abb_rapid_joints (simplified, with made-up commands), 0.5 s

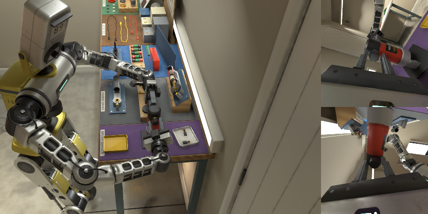R joints 67 23 -78 60 -17 72 61, 488 26 165, -31 95 0, -89 -29 -36, 38. L joints 18 49 -24 105 -46 45 -163, 455 126 165, 31 -95 0, -9 -3 -100, 38. Torso joints 427. Base. Camera 646 -914 1144, -11 72 -68, 98 19 4
T_ROB_R: MoveAbsJ [67.2,23.5,-77.9,60.1,-16.7,72.4,60.6], v10, fine, tool0;
T_ROB_R: g_MoveTo 38.0;
T_ROB_L: MoveAbsJ [18.3,49.3,-24.4,105.2,-45.7,45.0,-162.5], v10, fine, tool0;
T_ROB_L: g_MoveTo 37.6;
Set_torso [426.7];
Set_base [0.0,0.0,0.0];

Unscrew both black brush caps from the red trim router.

T_ROB_R: MoveAbsJ [67.8,23.6,-79.0,60.2,-15.7,72.2,66.2], v10, fine, tool0;
T_ROB_R: g_MoveTo 0.0;
T_ROB_L: MoveAbsJ [17.4,48.3,-22.7,105.3,-47.7,46.1,-167.2], v20, fine, tool0;
T_ROB_L: g_MoveTo 0.0;
Set_base [-0.1,-0.1,0.0];
